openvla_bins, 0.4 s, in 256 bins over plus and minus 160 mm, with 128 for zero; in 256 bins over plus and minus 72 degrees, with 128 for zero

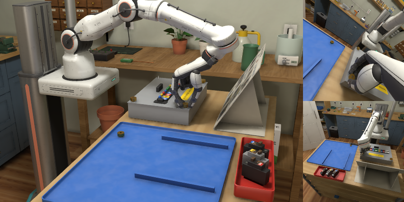R 136 6 1378, 1 93 36, -90 -15 40, 16, tips 22 47 176, 34 84 177, 9 85 177, -14 59 82, -30 58 75. Base. Camera 599, -2 -93 -36

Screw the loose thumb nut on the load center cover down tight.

128 128 128 128 183 150 0 128 129 128 128 127 128 128 127 128 128 129 127 128 128 127 128 128 128
